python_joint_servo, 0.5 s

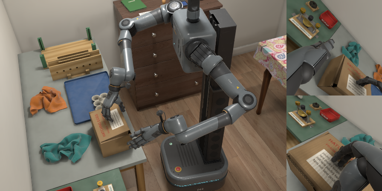R joints 77 20 -86 90 55 -50 73, 514 208 157, -24 16 -96, 86 50 -13, 70, tips 17 3 124, 27 90 125, 6 89 124, -16 88 121. L joints -43 49 29 111 -74 47 -134, 413 391 238, 43 -85 -30, -67 -52 52, 28, tips 58 -103 74, 33 -142 96, 6 -153 102, -22 -143 99. Torso joints 764. Base. Camera 496 1480 1456, -8 -73 -68, -98 16 -6
right.servo_j([1.341, 0.342, -1.497, 1.570, 0.968, -0.881, 1.268])
right.gripper.move(0.070)
right.move_thumb(0.017, 0.003, 0.124)
right.move_index(0.027, 0.090, 0.125)
right.move_middle(0.006, 0.089, 0.124)
right.move_ring(-0.016, 0.088, 0.121)
left.servo_j([-0.743, 0.853, 0.513, 1.939, -1.288, 0.822, -2.346])
left.gripper.move(0.028)
left.move_thumb(0.058, -0.103, 0.074)
left.move_index(0.033, -0.142, 0.096)
left.move_middle(0.006, -0.153, 0.102)
left.move_ring(-0.022, -0.143, 0.099)
torso.move(0.764)
base.move(0.000, 0.000, 0.000)

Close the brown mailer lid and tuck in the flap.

right.servo_j([1.317, 0.325, -1.510, 1.548, 0.961, -0.874, 1.272])
right.move_middle(0.006, 0.090, 0.124)
right.move_ring(-0.016, 0.085, 0.121)
left.servo_j([-0.743, 0.853, 0.513, 1.939, -1.289, 0.822, -2.345])
left.move_thumb(0.057, -0.103, 0.074)
left.move_ring(-0.022, -0.145, 0.096)
